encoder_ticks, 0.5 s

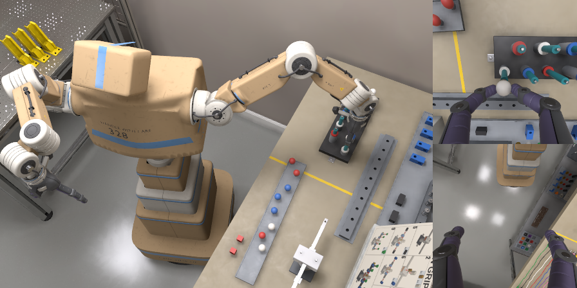R joints 157 -11 -146 67 -65 85 60, 387 -131 1257, 0 0 -100, 0 100 0, 126, tips 0 -74 146, 0 74 147. L joints 32 131 -96 81 -37 42 40, -51 732 986, 0 0 -100, -94 33 0, 19, tips 0 16 146, 0 -19 146. Torso joints 517. Base. Camera 778 477 2365, -48 -14 -87, -14 99 -8
3834,1928,383,2807,1311,3010,2732,126,0,-74,146,0,74,147,2417,3543,961,2970,1625,2521,2501,19,0,16,146,0,-19,146,517,0,0,2048

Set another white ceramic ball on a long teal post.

3834,1928,383,2807,1311,3010,2732,126,0,-74,146,0,74,147,2426,3532,952,2966,1629,2512,2503,3,0,8,142,0,-5,142,517,0,0,2048
